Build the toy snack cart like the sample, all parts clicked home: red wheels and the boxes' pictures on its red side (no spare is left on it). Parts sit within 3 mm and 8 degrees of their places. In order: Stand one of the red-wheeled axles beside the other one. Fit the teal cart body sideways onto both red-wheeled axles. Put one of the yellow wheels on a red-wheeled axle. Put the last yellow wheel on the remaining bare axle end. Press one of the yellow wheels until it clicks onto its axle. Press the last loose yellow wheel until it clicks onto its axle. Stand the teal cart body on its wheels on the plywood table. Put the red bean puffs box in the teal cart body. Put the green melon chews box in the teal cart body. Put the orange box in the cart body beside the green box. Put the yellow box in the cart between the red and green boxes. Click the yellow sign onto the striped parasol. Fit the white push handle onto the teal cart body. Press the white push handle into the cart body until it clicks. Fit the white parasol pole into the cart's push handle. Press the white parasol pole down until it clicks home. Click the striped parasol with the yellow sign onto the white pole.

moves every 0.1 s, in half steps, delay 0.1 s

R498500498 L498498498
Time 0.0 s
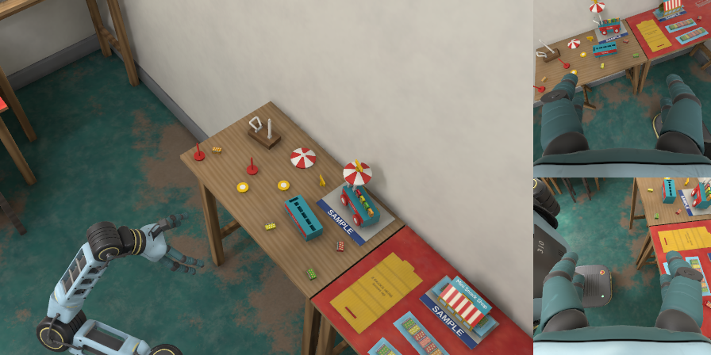C555 R535826339461567563585500552112t519434631i519566631m481566631r481434631e571848258 L447819427572561532532511406112t519566631i519434631m481434631r481566631e370847386

R498496498 L498496498
R498490498e500492500 L498490498e500492500
R498480498e500480500 L498480498e500482500
R498470498e500470498 L500470498e500470500
R498458498e500458498 L498458498e500458500
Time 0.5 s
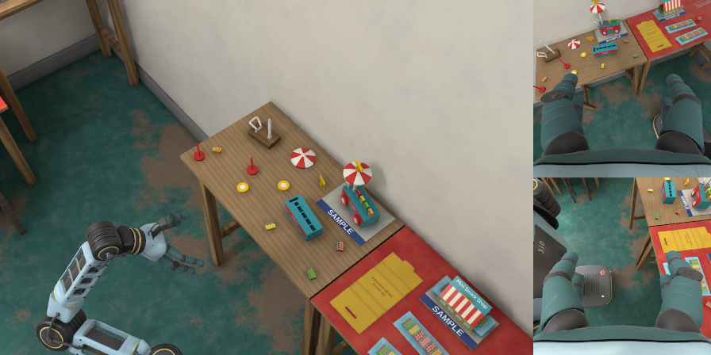C555 R535824339461567563585500552112t519434631i519566631m481566631r481434631e571846258 L447817427572562532532511406112t519566631i519434631m481434631r481566631e370845386

R500446498e500448500 L498446498e500448500
R500436498e499442504 L498436498e502440502
R498438498e499444504 L498438498e503442505
R498444498e499448504 L500442498e503446505
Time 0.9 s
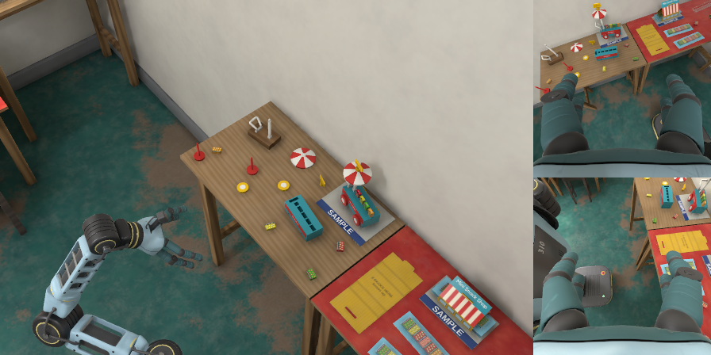C555 R535816339461567563585500552112t519434631i519566631m481566631r481434631e571837258 L447809427572562532532511406112t519566631i519434631m481434631r481566631e371836386

R498452498e500454502 L500452498e500454502
R498450498e500452500 L500448498e500450502
R498446498e500448500 L498446498e500448500
R498448498e500450500 L498448498e500450500
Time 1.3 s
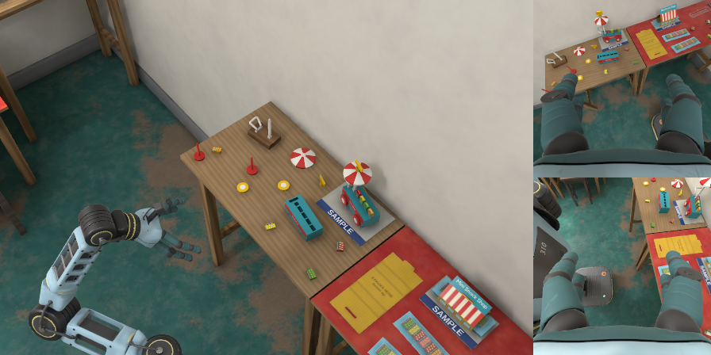C555 R535807339461567563585500552112t519434631i519566631m481566631r481434631e571829258 L447800427572562532532511406112t519566631i519434631m481434631r481566631e371828387

R498450498e500452500 L499452496e500452500
R498452498e500452500 L499452496e498452500
R500448498e500448498 L498446498e498448500
R501444496e500444498 L498442498e500442500
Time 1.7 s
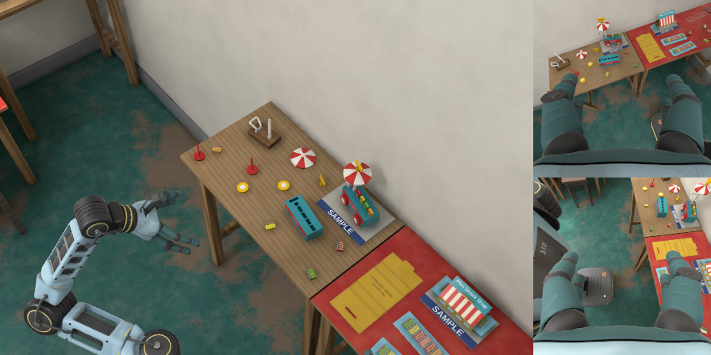C555 R534799339461567563585500552112t519434631i519566631m481566631r481434631e571821259 L447792427572562532532511406112t519566631i519434631m481434631r481566631e371820387

R499440496e500440498 L498438498e500440500
R499438496e500440500 L498438498e500440500
R498438498e500440500 L498438498e500440500
R498438498e500440500 L498438498e500440500
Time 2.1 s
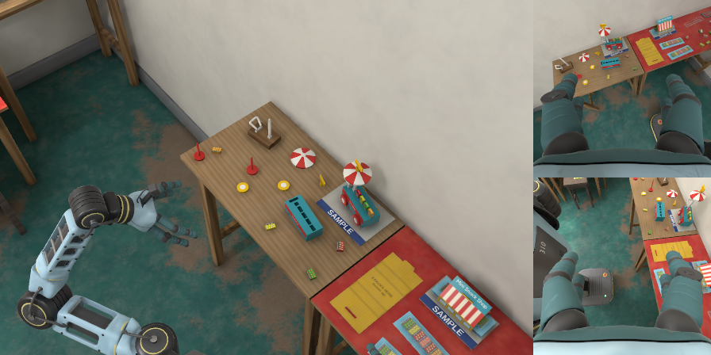C555 R535788339461567563585500552112t519434631i519566631m481566631r481434631e571811258 L447781427572562532532511406112t519566631i519434631m481434631r481566631e371810387

R498440498e500440500 L500440498e500440500
R498442498e500442500 L501440496e500440500
R498444498e500444498 L499442496e498444498
R498442498e500442500 L499442496e498444498
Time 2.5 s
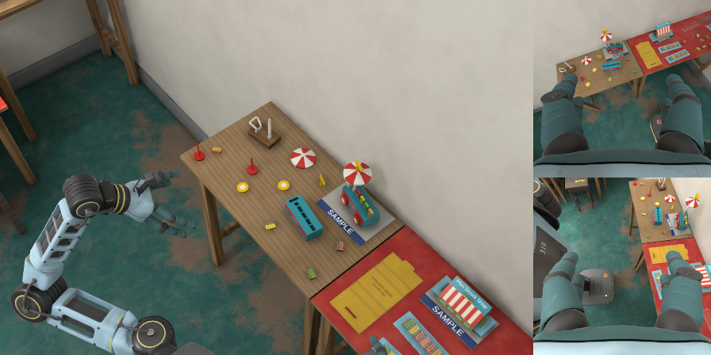C555 R535780339461567563585500552112t519434631i519566631m481566631r481434631e571801258 L447773427572562532532511406112t519566631i519434631m481434631r481566631e371800387

R498440498e500442500 L498442498e500444498
R498446498e500448500 L498448498e500448500
R498448498e500448500 L498446498e500448500
R498446498e500448500 L498446498e500448500
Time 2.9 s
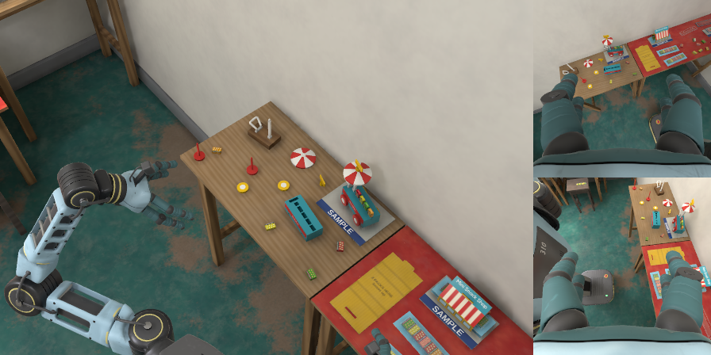C555 R535771339461567563585500552112t519434631i519566631m481566631r481434631e571792258 L447764427572562532532511406112t519566631i519434631m481434631r481566631e371792387

R501448496e500450500 L498446498e500448500
R501450496e500450498 L498450498e500452500
R499456496e501454494 L498456498e497456497
R498466498e500460492 L498466498e495462493
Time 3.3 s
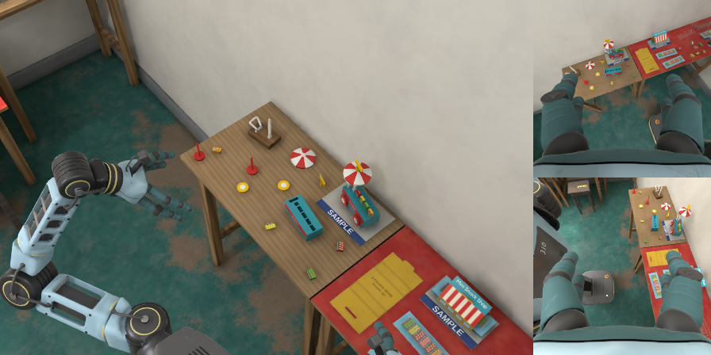C555 R535763339461567563585500552112t519434631i519566631m481566631r481434631e571784258 L447756427572562532532511406112t519566631i519434631m481434631r481566631e371784387

R498476498 L499476496
hold
hold
hold
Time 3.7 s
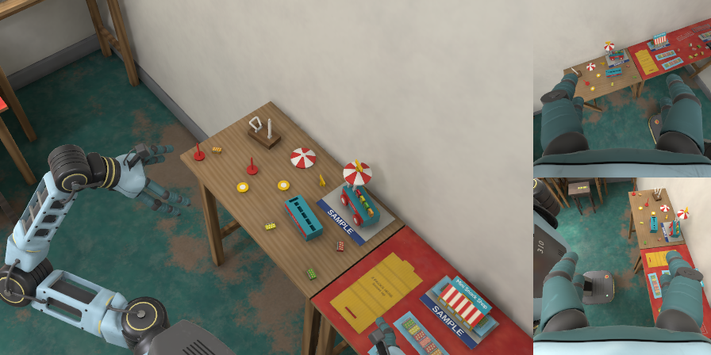C555 R535759339461567563585500552112t519434631i519566631m481566631r481434631e571781258 L447752427572562532532511406112t519566631i519434631m481434631r481566631e370781386

R498498498
hold
L498498498
hold
B501502500
B502507500
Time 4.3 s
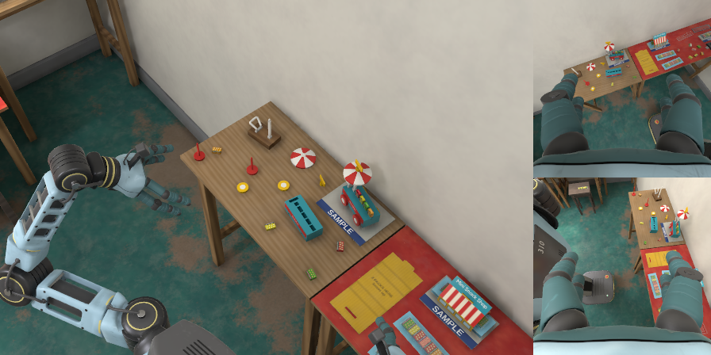C555 R535759339461567563585500552112t519434631i519566631m481566631r481434631e571781258 L447752427572562532532511406112t519566631i519434631m481434631r481566631e370780386

B503513501
B505520501
B507526501
B509531501
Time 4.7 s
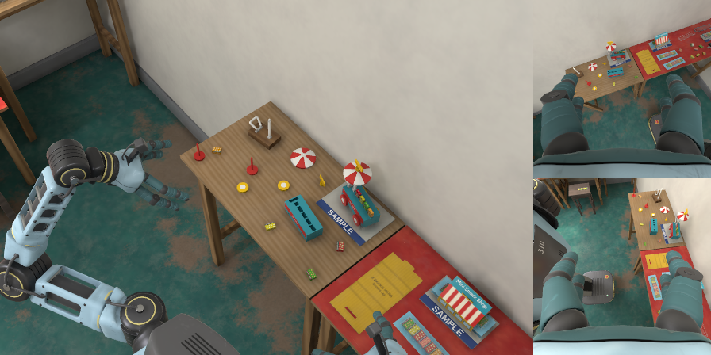C555 R532759344461567563585500552112t519434631i519566631m481566631r481434631e568781266 L445752432572562532532512406112t519566631i519434631m481434631r481566631e367780394

B510536502
B511541502
B512546502
B513550502
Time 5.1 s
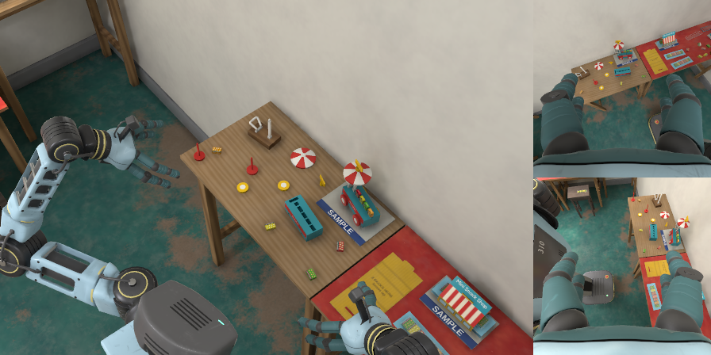C555 R527759361461567563585500553112t519434631i519566631m481566631r481434631e562781283 L439752449572562533533511406112t519566631i519434631m481434631r481566631e360780410

B515554503
B516557503
B516560503
B517563503
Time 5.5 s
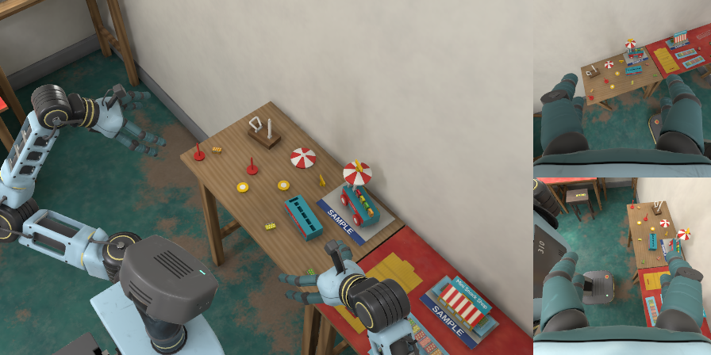C555 R517759385460567563585500553112t519434631i519566631m481566631r481434631e553781307 L429752472571562533534511406112t519566631i519434631m481434631r481566631e351780433

B517565503
B518566503
B518566503
B518567503
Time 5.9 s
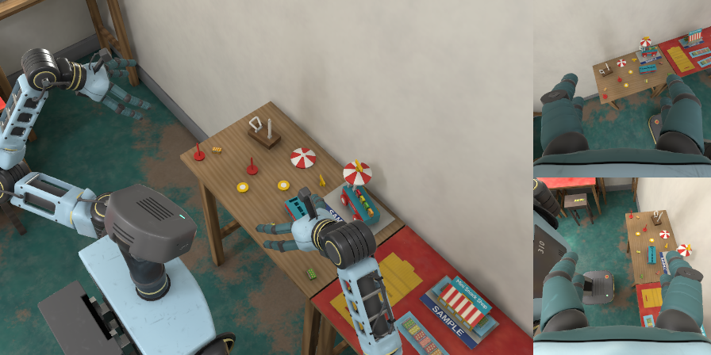C555 R506759412460567562584500554112t519434631i519566631m481566631r481434631e543781336 L417752499571562534534511407112t519566631i519434631m481434631r481566631e339780459

B518566503
B518566503
B517564503
B516562503
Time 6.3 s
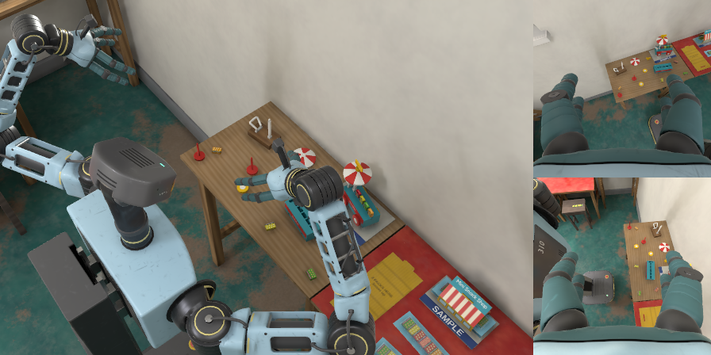C555 R495759441459567562584500555112t519434631i519566631m481566631r481434631e532781364 L405752526571562534535511407112t519566631i519434631m481434631r481566631e328780485

B516559503
B516557503
B514553503
B513549502
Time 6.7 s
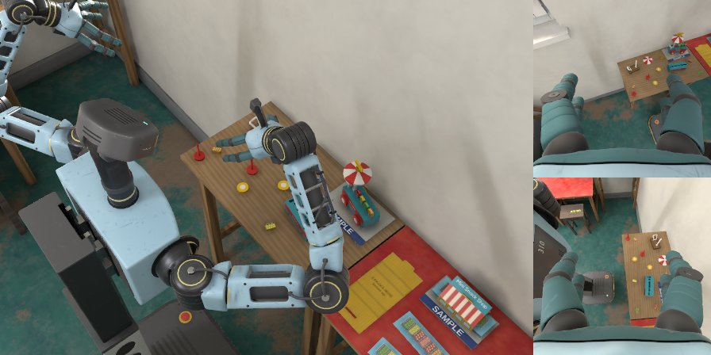C555 R485759466459567561583500556112t519434631i519566631m481566631r481434631e523781388 L394752550571562535536511407112t519566631i519434631m481434631r481566631e317780508

B512544502
B511540502
B509535502
B508529501
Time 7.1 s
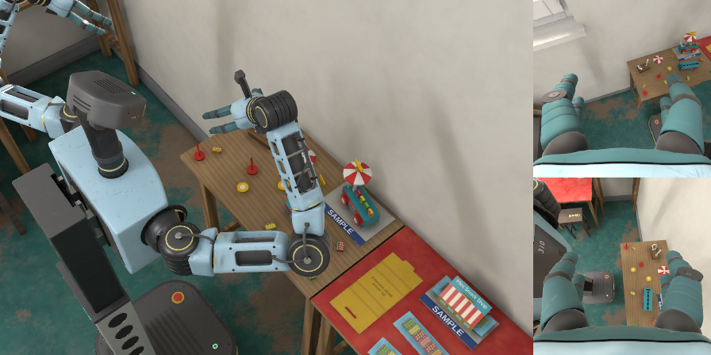C555 R476759485458567561583500556112t519434631i519566631m481566631r481434631e516781406 L385752569570562535537511408112t519566631i519434631m481434631r481566631e310780524

B507523501
B505518501
B503512501
B501506500
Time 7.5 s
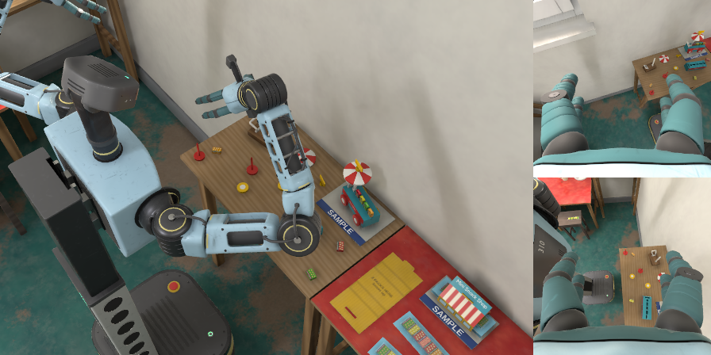C555 R473759493458567561583500556112t519434631i519566631m481566631r481434631e513781414 L381752577570562536537511408112t519566631i519434631m481434631r481566631e306780532

hold
hold
hold
hold
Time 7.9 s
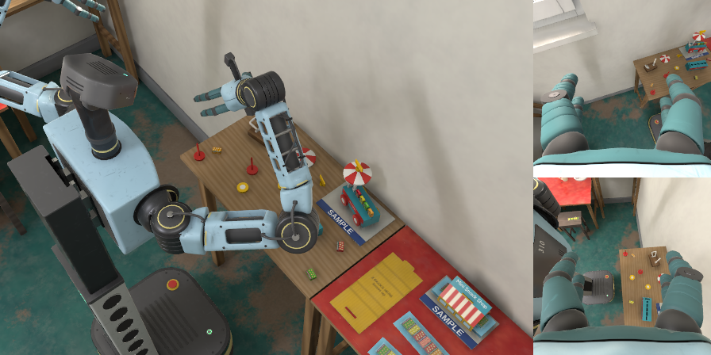C555 R473759493458567561583500556112t519434631i519566631m481566631r481434631e513781414 L381752577570562536537511408112t519566631i519434631m481434631r481566631e306780532

hold
hold
hold
hold
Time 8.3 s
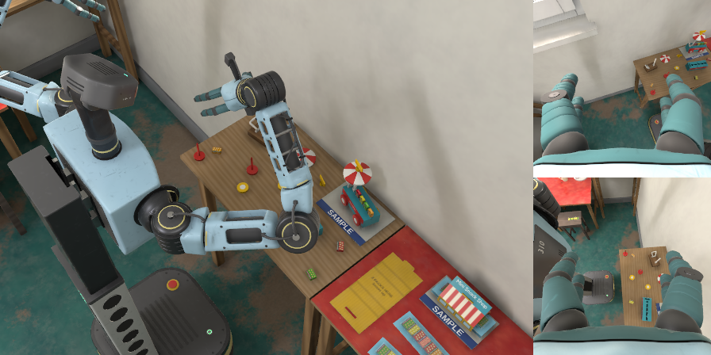C555 R473759494458567561583500556112t519434631i519566631m481566631r481434631e513781414 L381752577570562536537511408112t519566631i519434631m481434631r481566631e306780532

hold
L505498497498500498500
L516500500491500494500
L533500499482498488500
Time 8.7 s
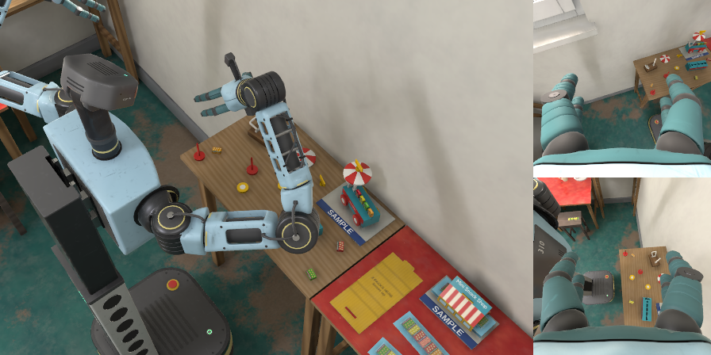C555 R473759493458567561583500556112t519434631i519566631m481566631r481434631e513781414 L381752577571561535537511408112t519566631i519434631m481434631r481566631e306780532

L553502500473496482500
L574502498463496475500e513492534
L593504496450494468500e518494545
L608504492435494463500e523494552
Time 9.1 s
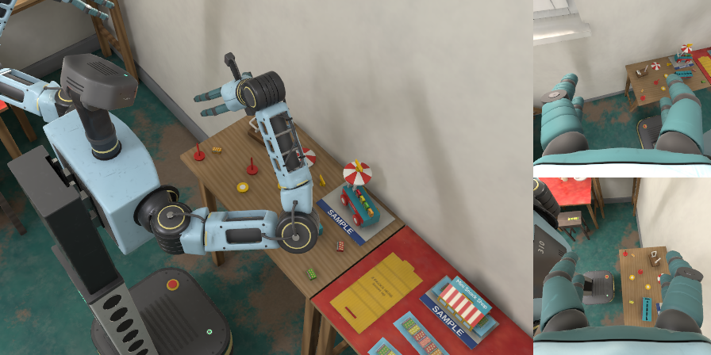C555 R473759493458567561583500556112t519434631i519566631m481566631r481434631e513781414 L390752577576559527539492408112t519566631i519434631m481434631r481566631e308779537

L622508487419492459500e528496558
L634510479401490459500e533496563
L643512473384488461500e538500568
L649514466367486464500e547506574
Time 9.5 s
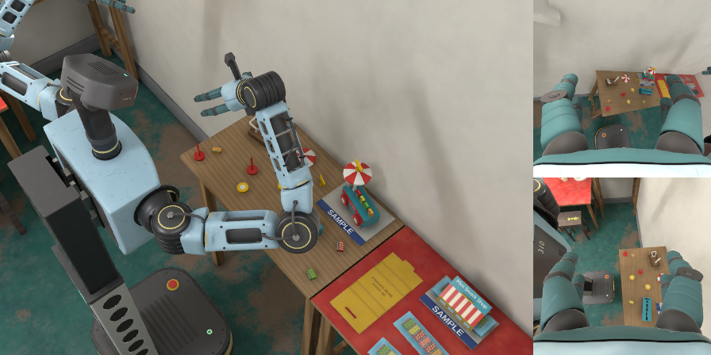C555 R473759494458567561583500556112t519434631i519566631m481566631r481434631e513781414 L411754575587549505536444425112t519566631i519434631m481434631r481566631e314778547

L652518461349486470500e553510575
L651522458333486477500e559520577
L647526455316486487500e565528576
L643532458302488498500
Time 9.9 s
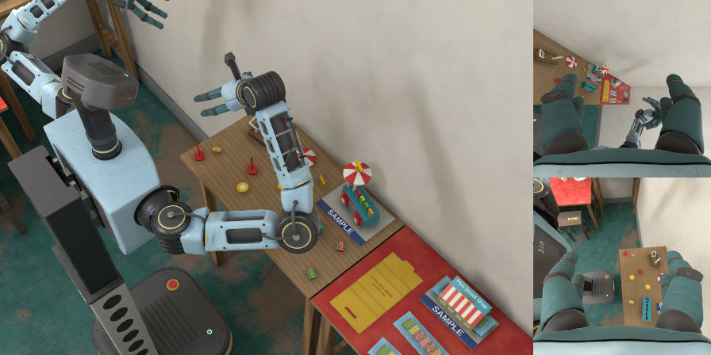C555 R473759494458567561583500556112t519434631i519566631m481566631r481434631e513781414 L435756568594528479528404496112t519566631i519434631m481434631r481566631e323780560

L638540461291490508500
L632554468281494518500
L625568473273496527500
L620586476267498533500
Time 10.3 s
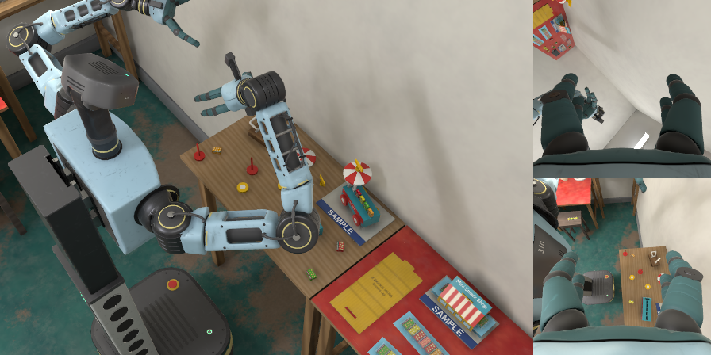C555 R473759493458567561583500556112t519434631i519566631m481566631r481434631e513781414 L458762562594499467531461587112t519566631i519434631m481434631r481566631e335787570

L615600481267492531500
L602600492290480522500e584588529
L583602504323462520500e580588518
L558610507356450521500
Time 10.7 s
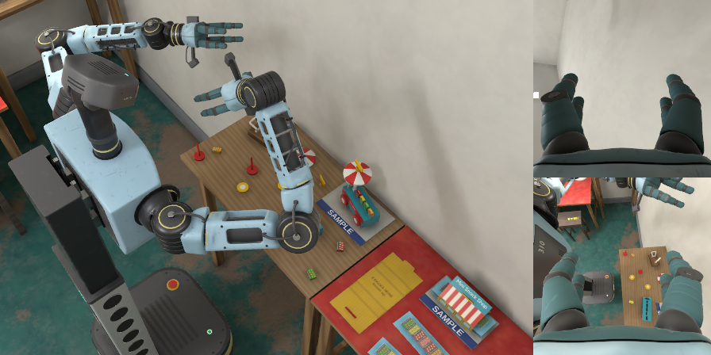C555 R473759493458567561583500556112t519434631i519566631m481566631r481434631e513781414 L477777561597482485523574564112t519566631i519434631m481434631r481566631e349800576

L534628502375446529500
L514644503372444539500
L495648513354442539500
L479644520341436534500e554552490
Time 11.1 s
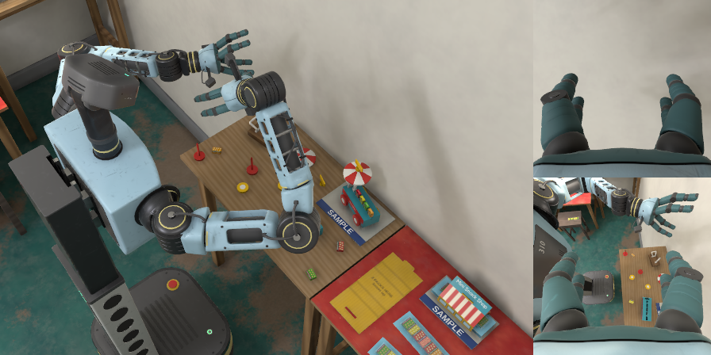C555 R473759493458567561583500556112t519434631i519566631m481566631r481434631e513781414 L483797563598502522499600498112t519566631i519434631m481434631r481566631e359812575

L467636517340430529500e547542490
L458622505351428526500e541532491
L451608491367428525500e537528492
L447594480386432525500e533526491
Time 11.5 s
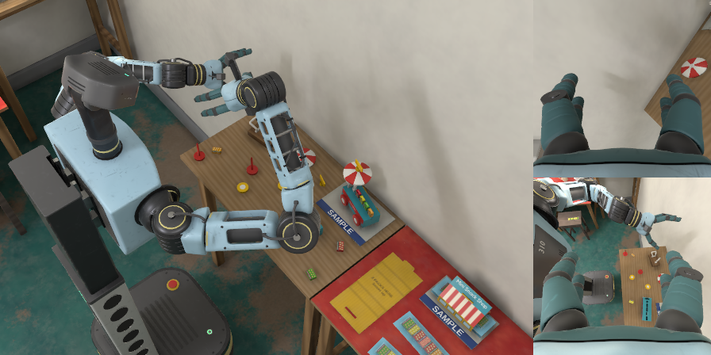C555 R473759493458567561583500556112t519434631i519566631m481566631r481434631e513781414 L478819566582544535501562421112t519566631i519434631m481434631r481566631e365818574

L447578472404438525500e531522491
L451560472423446524500e526518492
L458544476440454521500e522514493
L467528482455462517500e519510496
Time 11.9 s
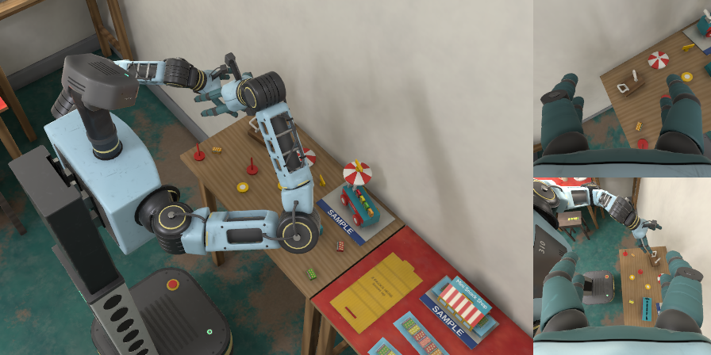C555 R473759493458567561583500556112t519434631i519566631m481566631r481434631e513781414 L470833562563572529526515405112t519566631i519434631m481434631r481566631e369822572

L476516488469472511500e515506497
L485508493480482508500
hold
hold
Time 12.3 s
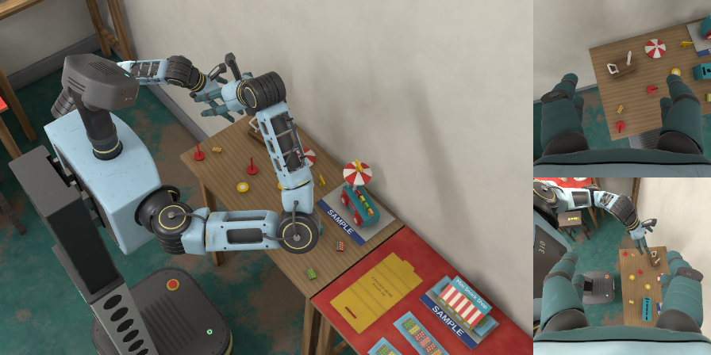C555 R473759493458567561583500556112t519434631i519566631m481566631r481434631e513781414 L466836560554580524539500408112t519566631i519434631m481434631r481566631e370823572

hold
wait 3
L497498497
hold
hold
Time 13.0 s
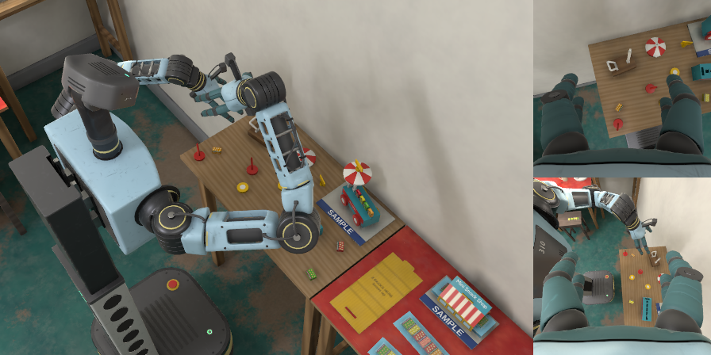C555 R473759493458567561583500556112t519434631i519566631m481566631r481434631e513781414 L466836560554581523540500408112t519566631i519434631m481434631r481566631e371822572

hold
R514532501494514499500
R530564505488530499500
R543592508484540498500
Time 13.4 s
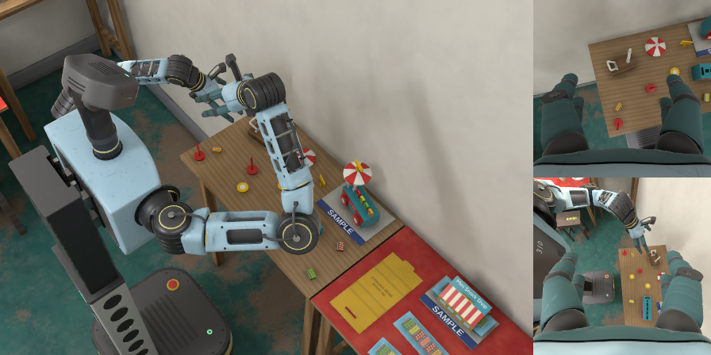C555 R476765494464569562587502549112t519434631i519566631m481566631r481434631e513782412 L465836560554581523540500408112t519566631i519434631m481434631r481566631e371822572

R550600507482544498500
R550602507480546498500
R549602509480548498500
R549602509480548498500
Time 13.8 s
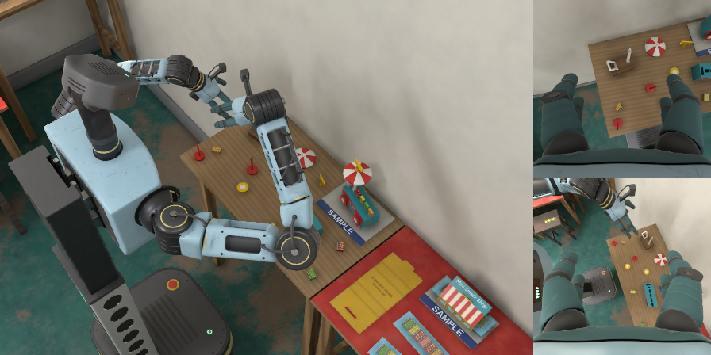C555 R483780495478575562596505528112t519434631i519566631m481566631r481434631e512787405 L466836560554581523540500408112t519566631i519434631m481434631r481566631e371822572

R549602511480546498500
R549604509484546496500
R551604510486548497500
R549604509493550496500
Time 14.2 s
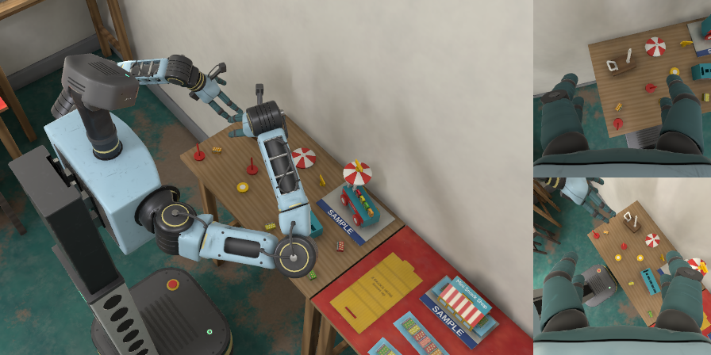C555 R493799498497582557600506498112t519434631i519566631m481566631r481434631e511790401 L466836560554581523540500408112t519566631i519434631m481434631r481566631e371822572

R549602509497550495500
R549602509499550494500
R549602509501550494500e494524490
R549604509501550494500e496526499
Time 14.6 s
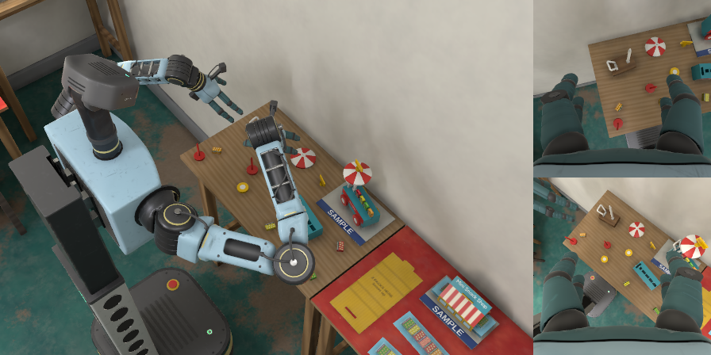C555 R501814499512582555596504473112t519434631i519566631m481566631r481434631e510795398 L466836560554581523540500408112t519566631i519434631m481434631r481566631e371822572

R549604509502550492500e497530503
R549604509502550492500e499536514
R547598511502548492500
R531570507501534494500
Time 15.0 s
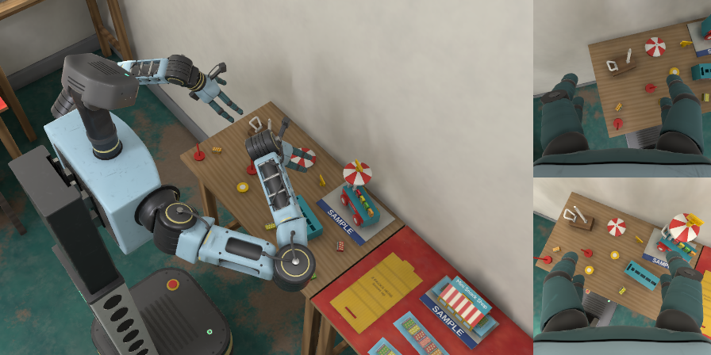C555 R510831500530581550585501448112t519434631i519566631m481566631r481434631e510800399 L466836560554581523540500408112t519566631i519434631m481434631r481566631e370822572

R518538504
R504514501500508498500
hold
hold
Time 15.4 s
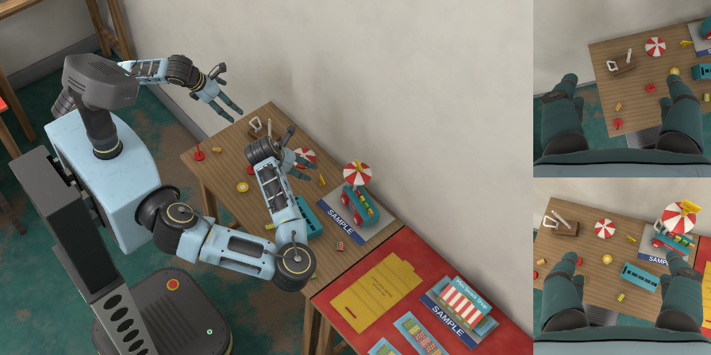C555 R512836501535581547581500441112t519434631i519566631m481566631r481434631e510802401 L466836560554581523540500408112t519566631i519434631m481434631r481566631e370822572

hold
hold
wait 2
L510534476504506493500t500488500i500512500m500512500r500488500
L523568454505512487500
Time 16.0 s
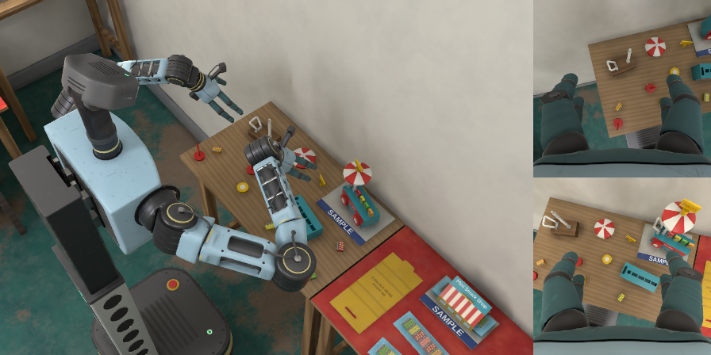C555 R512836501535581547580500441112t519434631i519566631m481566631r481434631e510802401 L466837560554581524540500408112t519564631i519436631m481436631r481564631e370823571

L533596434506516481500t500489500i500511500m500511500r500489500
L537604426507516479500t500489499i500510499m500510499r500490499
L540608423507518479500t500489500i500511500m500511500r500489500
L540610423507518479500t500489500i500511500m500511500r500489500e493552457
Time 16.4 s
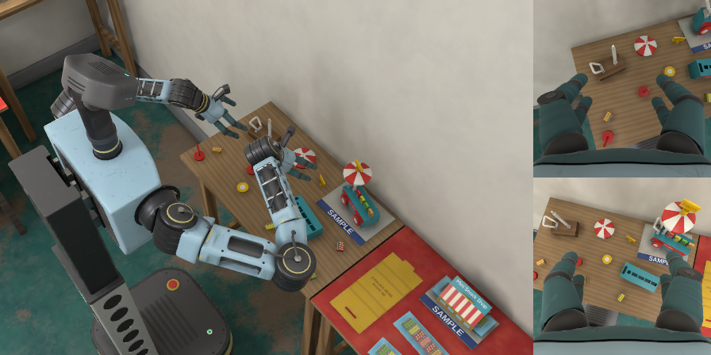C555 R512836501535581547580500441112t519434631i519566631m481566631r481434631e510802401 L472853549564574521532500405082t519548631i519450631m481450631r481550631e368831566

L540610423507518479500t500488500i500512500m500512500r500488500e496550456
L535604426507518479500t500488500i500511500m500511500r500489500e498546456
L524576446505514485500t500488500i500511500m500511500r500489500
L511542468502508490500t500488500i500512500m500512500r500488500
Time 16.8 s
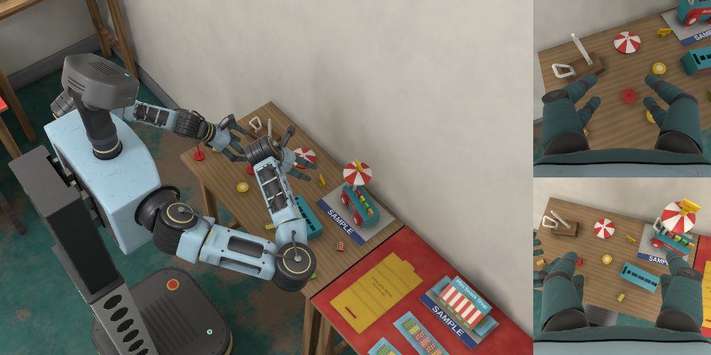C555 R512836501535581547580500441112t519434631i519566631m481566631r481434631e510802401 L479869538573566518523501403055t519534631i519463631m481463631r481537631e368839559

Lt500488500i500512500m500512500r500488500
R498498500 Lt500495500i500512500m500512500r500488500
Lt500495500i500506500m500506500r500494500
Lt500497500i500506500m500506500r500494500
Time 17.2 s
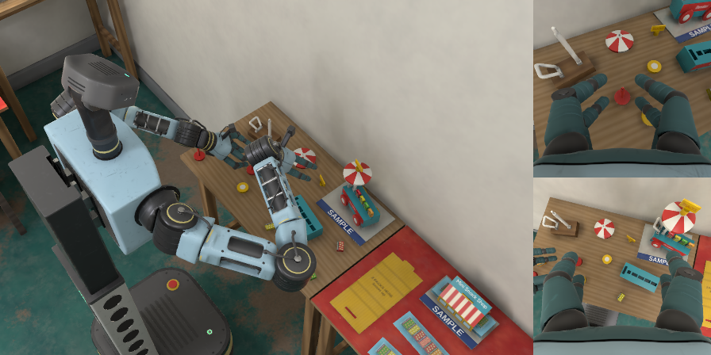C555 R512836501535581547581500441112t519434631i519566631m481566631r481434631e510802401 L479871536575564517522500402032t519523631i519475631m481476631r481525631e368840558

Lt500495499i500506498m500506498r500494498
Lt500487496i500519494m500519494r500481494
Lt500499500i500501500m500501500r500499500
Lt500503501
